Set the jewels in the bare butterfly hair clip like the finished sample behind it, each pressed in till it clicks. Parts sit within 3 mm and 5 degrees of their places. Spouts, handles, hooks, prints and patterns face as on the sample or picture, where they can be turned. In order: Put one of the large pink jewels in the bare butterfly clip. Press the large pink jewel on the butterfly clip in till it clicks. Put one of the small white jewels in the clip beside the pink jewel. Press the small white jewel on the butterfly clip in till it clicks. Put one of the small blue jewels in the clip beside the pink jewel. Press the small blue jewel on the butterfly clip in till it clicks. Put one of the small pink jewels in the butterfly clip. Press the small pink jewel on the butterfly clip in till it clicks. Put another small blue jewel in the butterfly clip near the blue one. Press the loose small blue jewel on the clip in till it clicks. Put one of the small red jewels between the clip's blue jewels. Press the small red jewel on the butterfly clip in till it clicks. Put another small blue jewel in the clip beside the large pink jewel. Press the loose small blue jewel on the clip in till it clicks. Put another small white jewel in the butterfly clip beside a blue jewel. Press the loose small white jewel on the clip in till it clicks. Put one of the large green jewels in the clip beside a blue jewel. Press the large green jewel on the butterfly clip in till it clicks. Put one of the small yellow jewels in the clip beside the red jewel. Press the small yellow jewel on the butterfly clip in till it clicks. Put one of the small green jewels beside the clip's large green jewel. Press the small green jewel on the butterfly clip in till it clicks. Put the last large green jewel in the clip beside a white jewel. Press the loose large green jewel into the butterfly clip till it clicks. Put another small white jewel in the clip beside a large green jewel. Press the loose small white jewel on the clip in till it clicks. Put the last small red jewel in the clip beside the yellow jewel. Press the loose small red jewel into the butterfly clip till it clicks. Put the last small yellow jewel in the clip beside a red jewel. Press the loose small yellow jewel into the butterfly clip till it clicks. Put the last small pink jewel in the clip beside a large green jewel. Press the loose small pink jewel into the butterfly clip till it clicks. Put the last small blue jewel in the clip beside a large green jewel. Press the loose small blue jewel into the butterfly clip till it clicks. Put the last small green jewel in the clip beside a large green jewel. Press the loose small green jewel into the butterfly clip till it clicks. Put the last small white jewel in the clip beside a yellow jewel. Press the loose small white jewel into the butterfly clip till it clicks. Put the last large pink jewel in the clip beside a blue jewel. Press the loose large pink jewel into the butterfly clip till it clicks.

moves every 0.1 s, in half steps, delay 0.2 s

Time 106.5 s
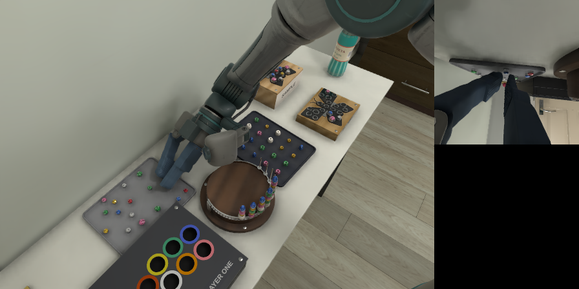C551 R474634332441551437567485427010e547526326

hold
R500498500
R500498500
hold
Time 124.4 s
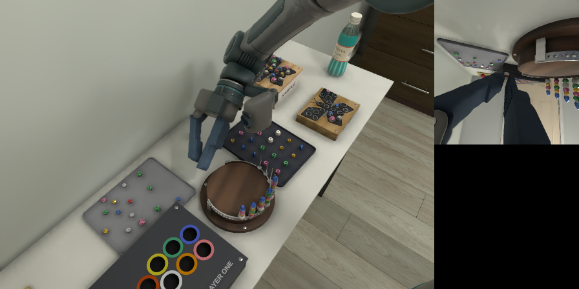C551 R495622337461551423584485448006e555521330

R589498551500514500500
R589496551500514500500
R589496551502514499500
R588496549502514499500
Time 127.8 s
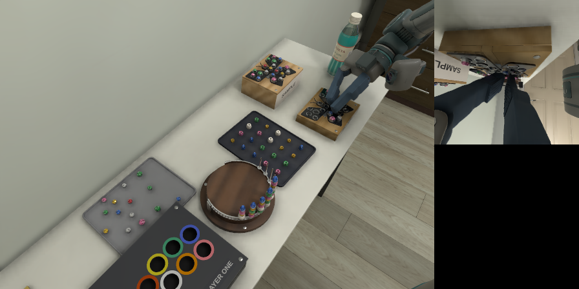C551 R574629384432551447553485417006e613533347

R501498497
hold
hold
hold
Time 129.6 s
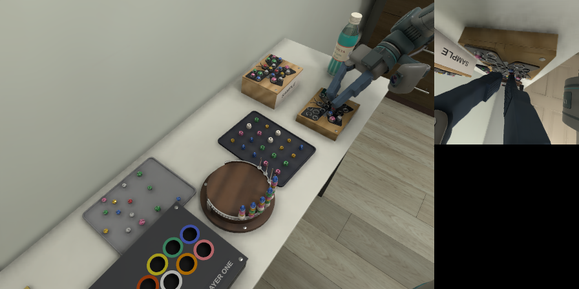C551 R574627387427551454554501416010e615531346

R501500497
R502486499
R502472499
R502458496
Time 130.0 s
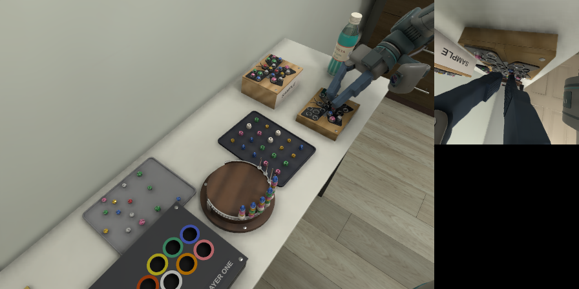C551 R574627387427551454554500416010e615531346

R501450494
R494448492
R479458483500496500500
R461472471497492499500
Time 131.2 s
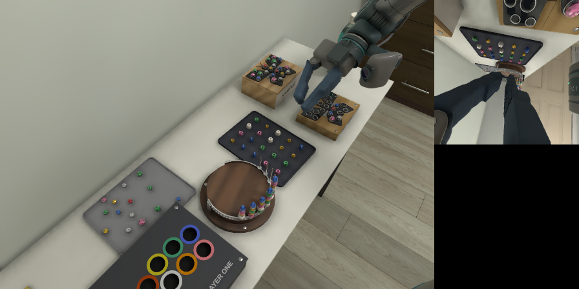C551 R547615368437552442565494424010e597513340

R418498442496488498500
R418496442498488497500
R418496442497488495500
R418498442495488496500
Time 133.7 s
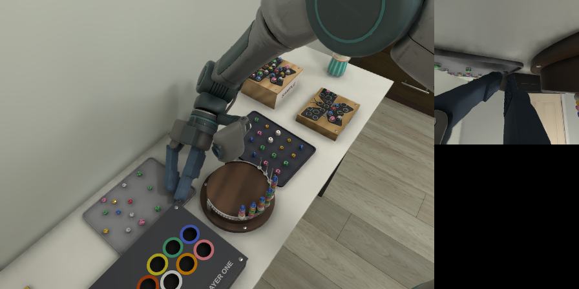C551 R481634324467550420585480452010e543530325

R497498499
R494498502
R491498504
R489498505
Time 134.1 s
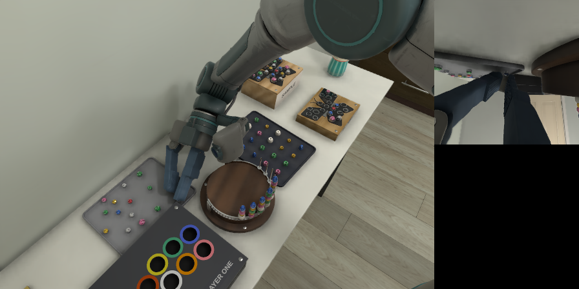C551 R481634324467551420585480452010e543531325

R489498505
R492496503
R498490501
R501484497
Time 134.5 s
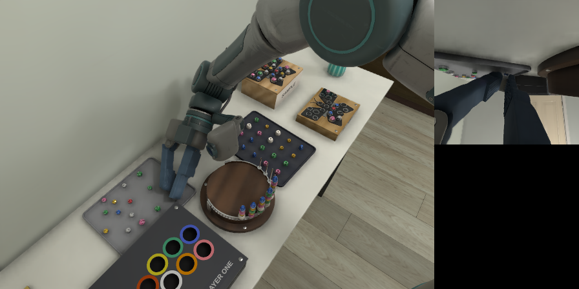C551 R479634325467550420585480452010e542533325

R501480494502504503500
R501478494504506507500
R503484493503508508500
R501488494503506505500
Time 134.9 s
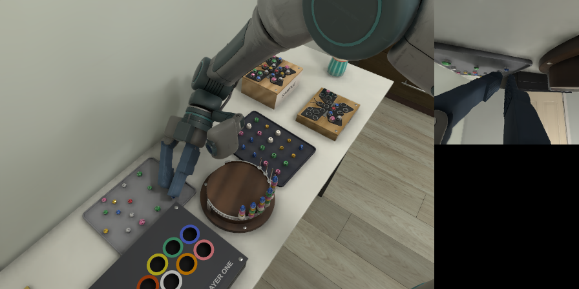C551 R478632325465551421585481450010e543531325

R499496496502504503500
hold
R502498496
hold
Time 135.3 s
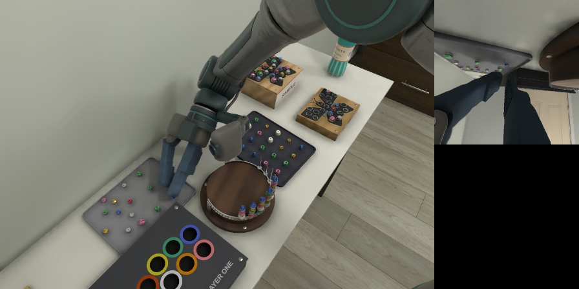C551 R478630324460551424583485447010e544526324

R501498497
R497506495
R494514492
R496516491
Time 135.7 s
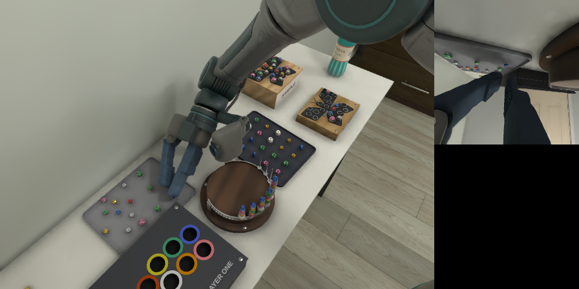C551 R478630324460551424583485447010e544526324

R498514494
R499512496
R501508497
R501504497
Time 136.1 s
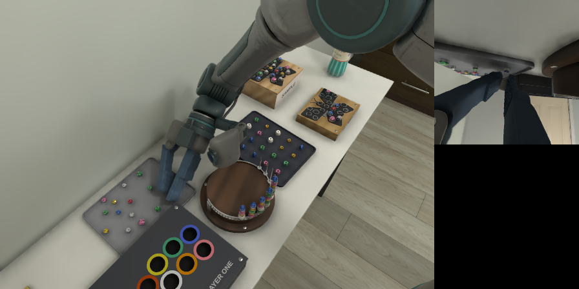C551 R477634323460551424583485447010e543529324

hold
R499500498
hold
hold
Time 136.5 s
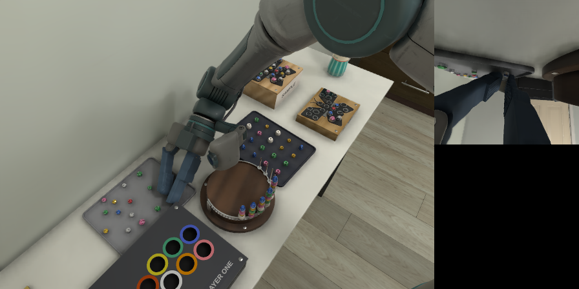C551 R477635323460551424583485447010e543530324

hold
R500498500500500500503
R500498500500500500503
R500498500500500500503
R502498499501500502496
hold
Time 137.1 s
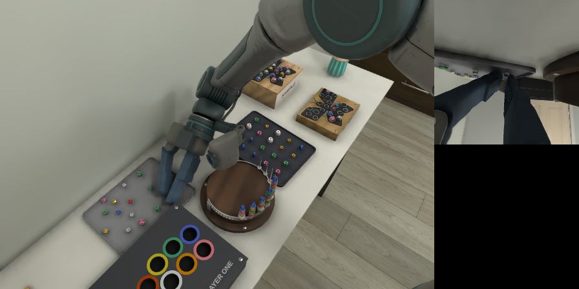C551 R477635323460551423584485447013e542531325

hold
R501498497500500500497
hold
hold
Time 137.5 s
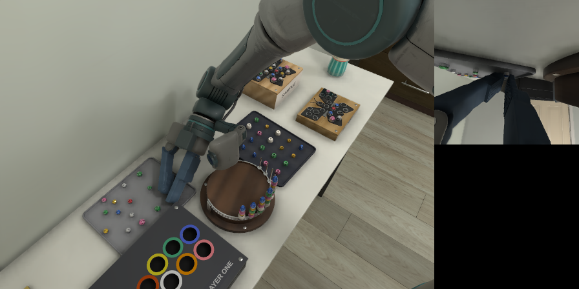C551 R477635323460551424584486447007e543531325

hold
R501498497500500500504
hold
hold
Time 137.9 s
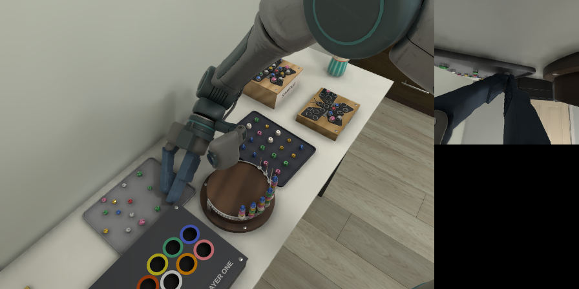C551 R477635323460551424584486447003e543531325

hold
hold
hold
hold
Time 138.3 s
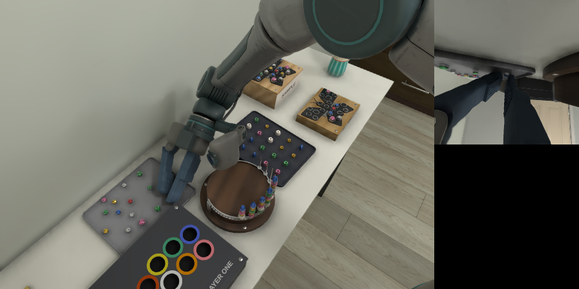C551 R477635323460551423584486447010e543531325

hold
R501498497500500500503
R502498499500500500503
R502498499500500500503
R502498499500500500495
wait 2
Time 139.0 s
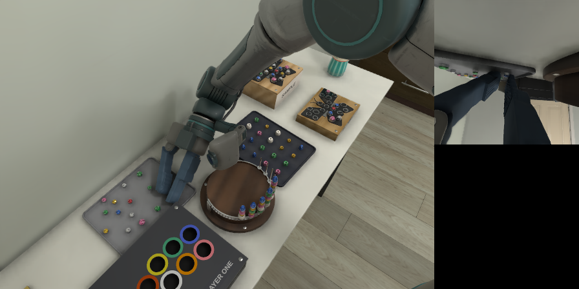C551 R477635323460550423584485447013e543531325

hold
hold
R501494497
R501488497
R502478499
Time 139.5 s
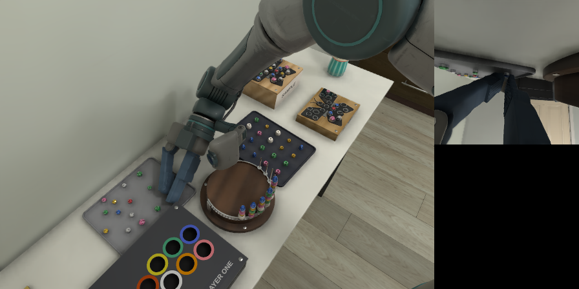C551 R477635323460550423584485447007e543531325

R503474501
R503480501
hold
hold
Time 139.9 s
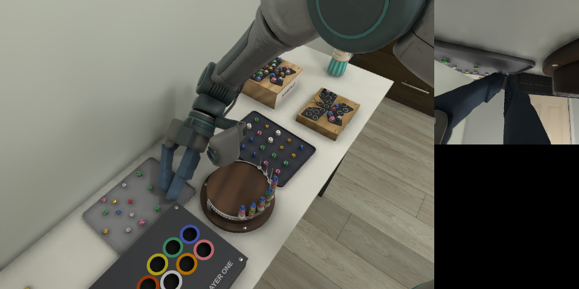C551 R477633323460550423584485447007e543528324

hold
R512482504500502500500
R526466514500504500500
R552454530500506500500
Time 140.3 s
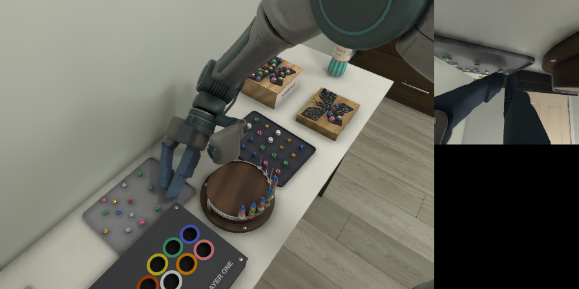C551 R477631324460550423584485447007e543528324

R569454543500510500500
R582462551500512500500
R588476552500512500500
R590490553500512500500
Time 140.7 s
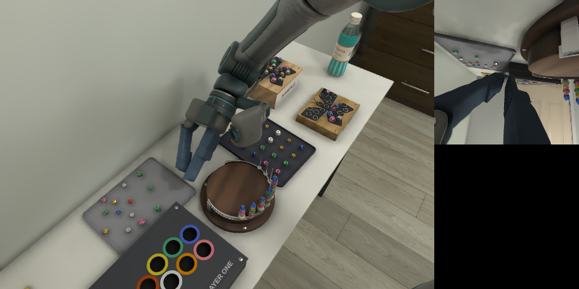C551 R489623331455550426580485442007e551520327

R590496553500512500500
R589498554500512500500
R589496554502514499500
R590496555502514499500
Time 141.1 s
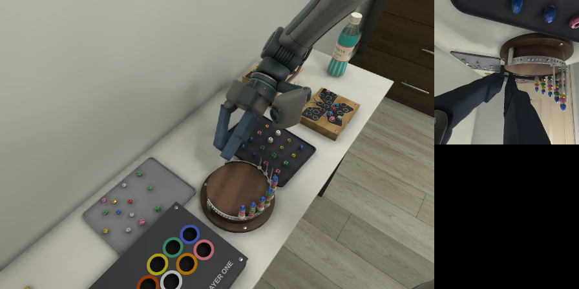C551 R507621343449550430574486435007e564515332

R590496555502512499500
R589498554500512500500
R589498554500512500500
R590498553500512500500
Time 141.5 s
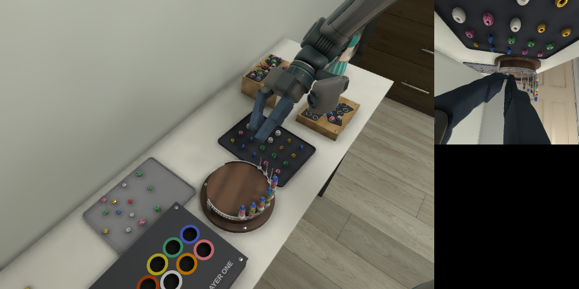C551 R526621355442551436567486428007e578515337

R589498554499514498500
R589500554501514497500
R585502551502512499500
R573506545502510499500
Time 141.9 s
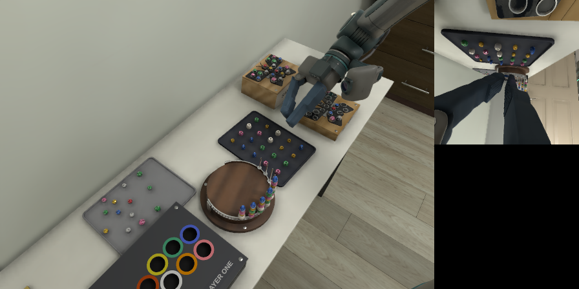C551 R542621365437550441561485422007e592517341

R559510535500508500500
R542508523500506500500
R526504514500504500500
R511500505
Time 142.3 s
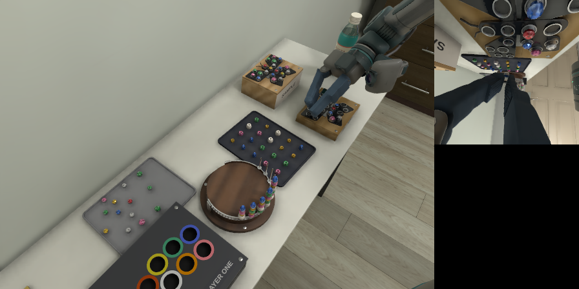C551 R557623375433551446555485418007e603521344

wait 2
R501496497
R501498497
R503508498
R503518498
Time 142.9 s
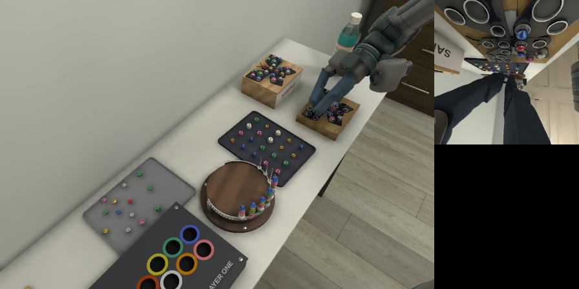C551 R561624377432551447553485417007e605523344

R501518497
R501514497
R501510497
hold
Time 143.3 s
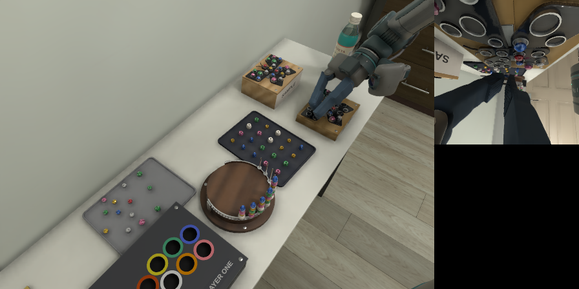C551 R561627377432551447553485417007e605525345

R501500497
hold
hold
hold
